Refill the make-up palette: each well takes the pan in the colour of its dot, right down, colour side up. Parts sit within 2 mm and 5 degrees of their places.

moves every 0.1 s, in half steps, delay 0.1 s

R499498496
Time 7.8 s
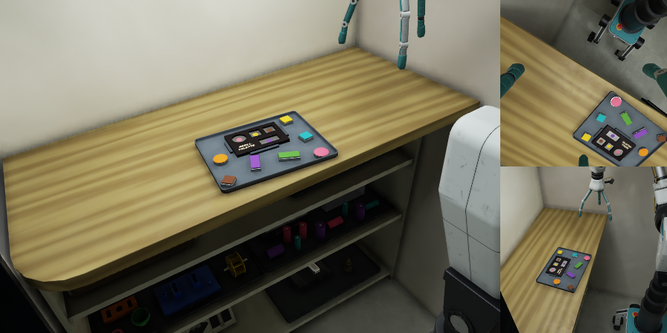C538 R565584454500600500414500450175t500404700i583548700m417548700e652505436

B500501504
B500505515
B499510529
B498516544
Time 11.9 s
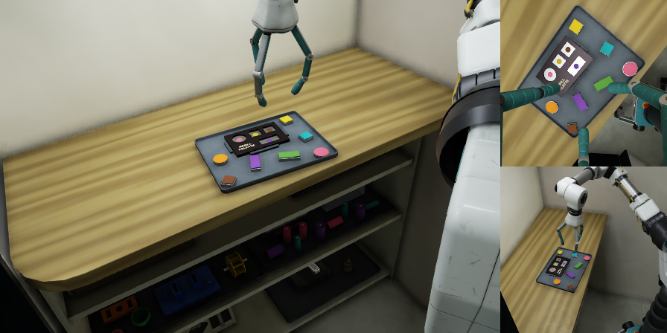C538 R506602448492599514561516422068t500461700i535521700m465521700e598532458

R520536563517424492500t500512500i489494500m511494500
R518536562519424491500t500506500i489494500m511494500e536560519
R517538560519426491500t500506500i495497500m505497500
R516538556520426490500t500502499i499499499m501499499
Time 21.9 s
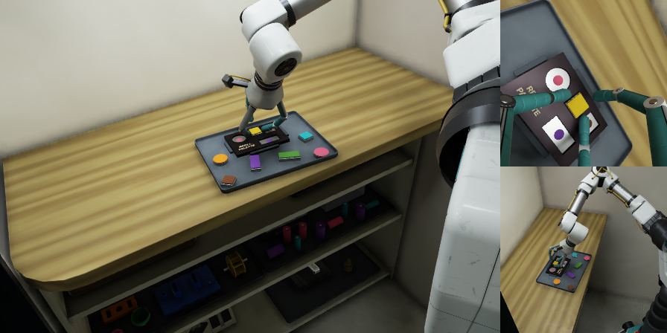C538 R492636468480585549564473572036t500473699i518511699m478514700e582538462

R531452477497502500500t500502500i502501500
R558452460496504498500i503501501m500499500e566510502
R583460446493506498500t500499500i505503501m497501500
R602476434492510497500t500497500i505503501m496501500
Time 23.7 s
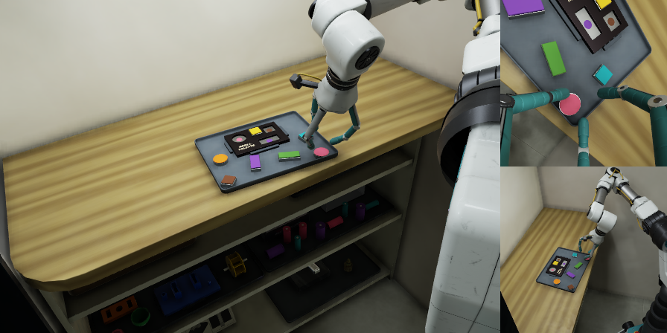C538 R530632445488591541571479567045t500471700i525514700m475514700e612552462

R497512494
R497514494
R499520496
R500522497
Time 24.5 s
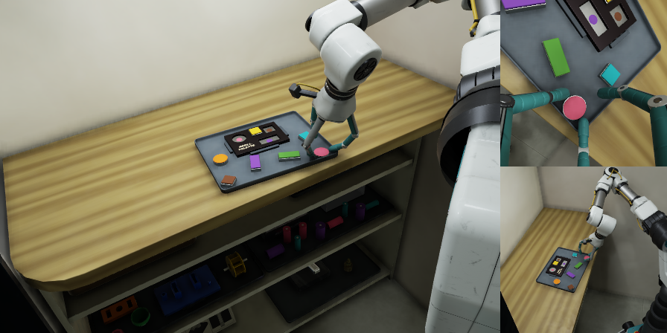C538 R530638444489591541572479567045t500471700i525514700m475514700e609552463

hold
Rt500503500i497498500m503499500
Rt500505500i495497500m505498500
Rt500505500
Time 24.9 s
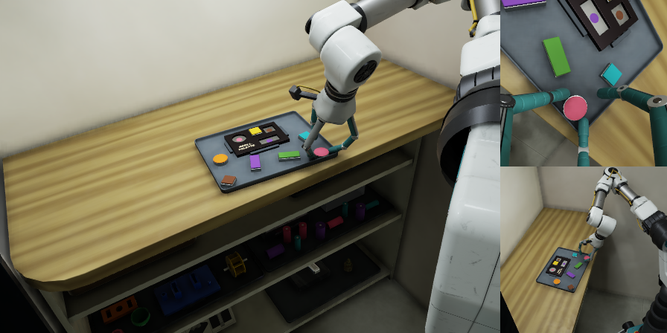C538 R530638444489591541572479567040t500474700i522513700m477514700e609552463

Rt500501500i495497500m500499500
Rt500503499i497498499m504496499
hold
Rt500504499i498499499m506496498
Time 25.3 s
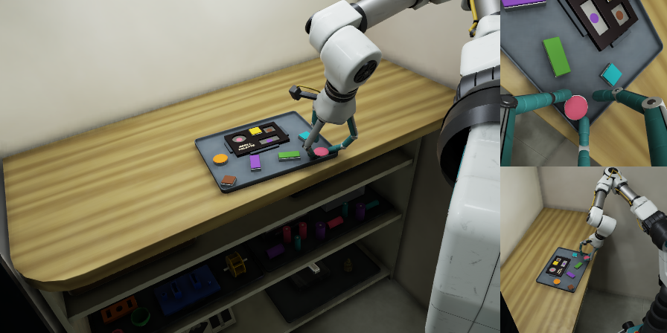C538 R530638444489591541571479567035t500475700i517510699m478514700e609552463

Rm505496498
Rt500504499m504496499
hold
hold
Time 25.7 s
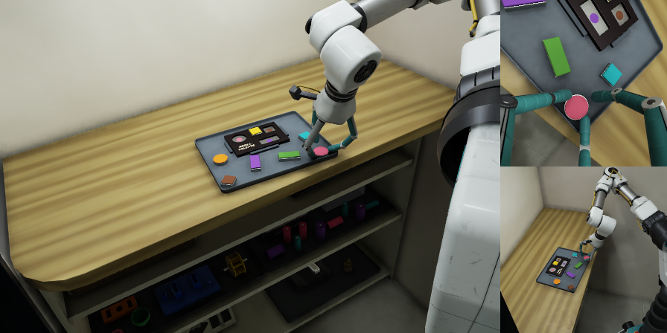C538 R530638444489591541572479567033t500475699i516509699m479514700e609552463

R499490496
R499478496
R492462500500496500500
R481450503500490500500m503494499
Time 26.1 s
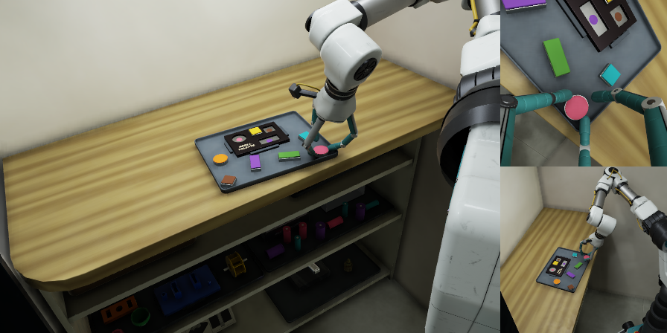C538 R530636444488591541571479567033t500475699i516509699m479514700e610551463

R461448514501478501500
R442454520504468502500
R428466528506460503500
R421476532506456503500e503514503
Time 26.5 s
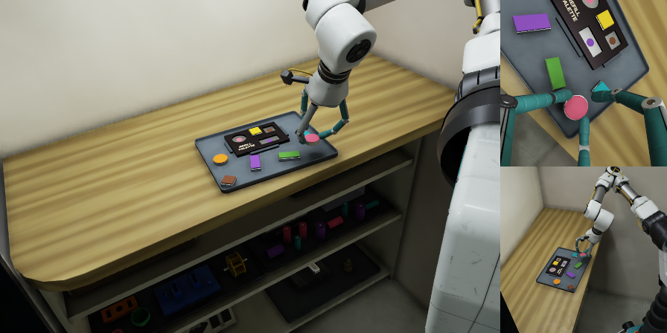C538 R521629447482590539560479577034t500475699i516509699m478514700e610549462

R418484534504454504500
R418488534504454504500
R418492534505454506500
R416496533505452506500
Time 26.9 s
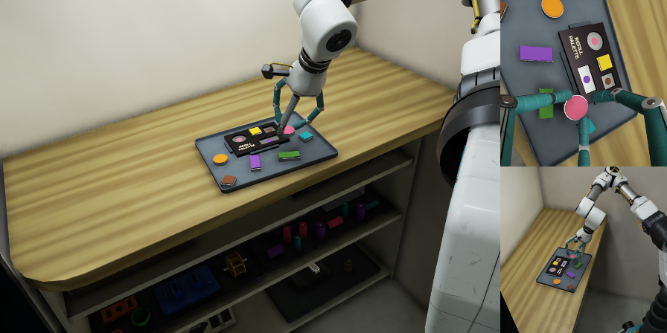C538 R507627453470589535539478589034t500475699i516509699m478514700e609549462

R416502533504452504500
R418504534504452504500
R419508533504454504500
R424512532505456506500
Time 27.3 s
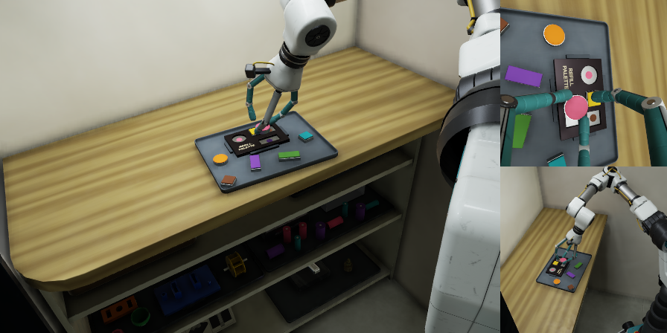C538 R493628459460588527514477596034t500475699i516509699m478514700e605549463

R434516528504462504500
R445518523504468504500
R462518515503478503500e488518508
R476516509501486504500
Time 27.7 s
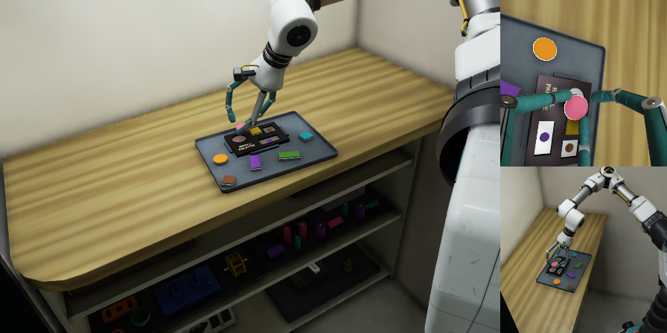C538 R482631463454586521496475597034t500475699i516509699m478514700e601548464

R489510502
hold
hold
hold
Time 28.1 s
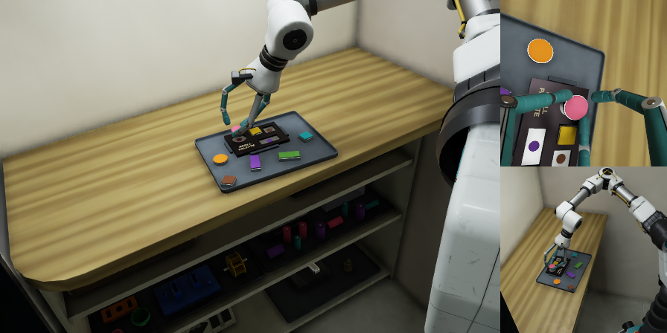C538 R480632463452586519494475597034t500475699i516509699m478514700e600550465

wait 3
R502498496
hold
hold
R500504497
R500510497
R500514497
R500514497
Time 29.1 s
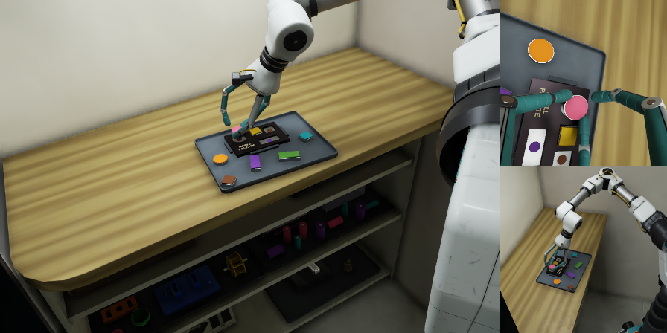C538 R481634463452586519494475597034t500475699i516509699m478514700e600550465

R500512497t500503500m505496498
R502510496
R503506497
R504502496
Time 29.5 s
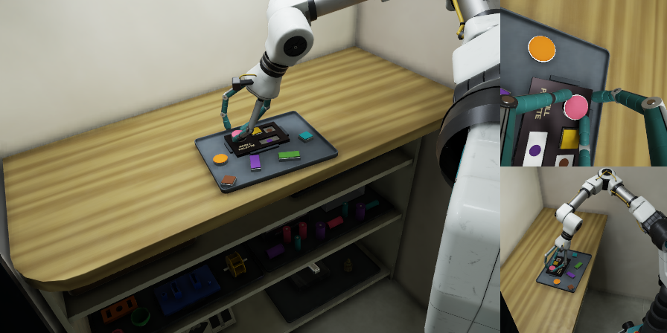C538 R481636463452586519494475597033t500475700i516509699m479514699e600551465

Rt500504499m502495499
hold
hold
Rt500503499m502496499
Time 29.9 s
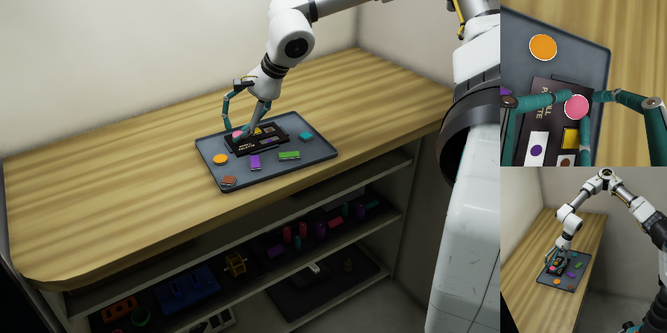C538 R481636463452586519494475597033t500475700i516509699m479514699e600551465

Rt500499500m501499500
Ri501500500m500501500
Rt500497501i501501500m499501500
Rt500497500i502501500m498501500
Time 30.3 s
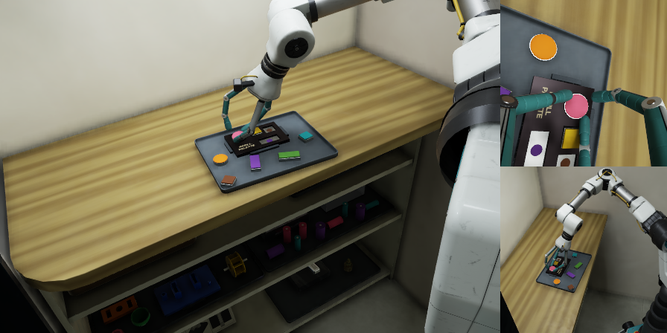C538 R481636463452586519494475597034t500475700i517509699m479514699e600551465

Rt500496500i503502500m497501500
Rt500494500i504502500m497502500
Rm499501500
Rt500495501
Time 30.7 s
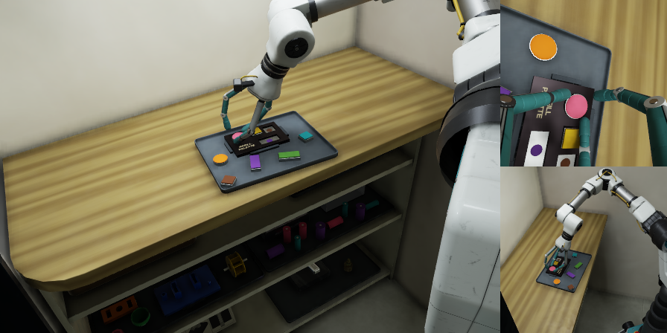C538 R481636463452586519494475597041t500472699i520512699m476516699e600551465

Rt500496501
Rt500496501
Rt500496501
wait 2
R500492497
R500482494500500497500t500496501
R496466484
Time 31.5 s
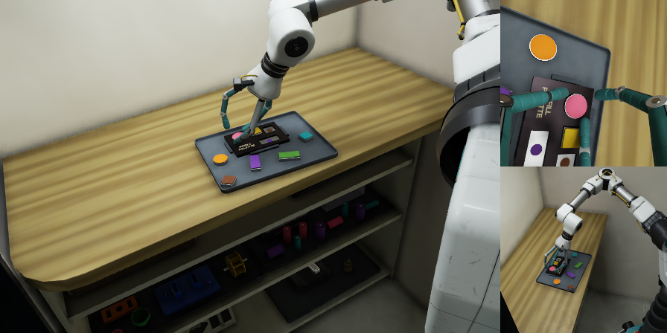C538 R481635463453586519494475597045t500467701i521512699m476516699e600551465

R494454467499498496500t500501499i503502500
R489454437498498491500t500504499m499499500
R486460410496496487500t500505499i499500501m501497500
R480474386496496484500t500506500m503496500e427440488
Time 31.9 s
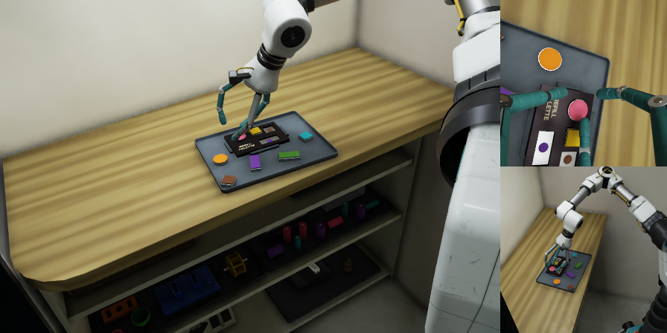C538 R480629456456588518491476597045t500470700i524514699m475515699e595544464

R477486374495494483500t500505500
R479500370494494481500t500503499i497498499m503498499
R480508377492494483500t500503499i496497499m504498499
R484516393494496484500t500501500i501500500m501500500
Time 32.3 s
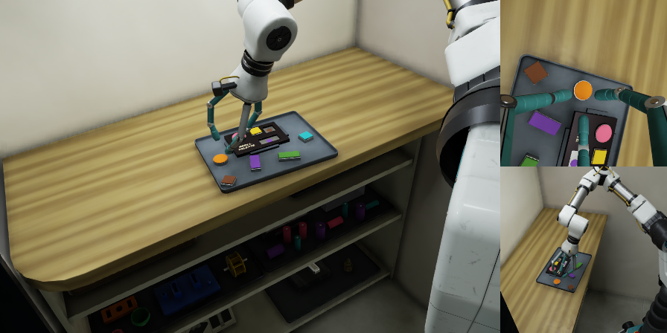C538 R477628435465592514486480597034t500475699i519511699m480511699e579533460

R486520413495498488500i502501501m499501501
R491520440496498493500
R496516463
R499510482
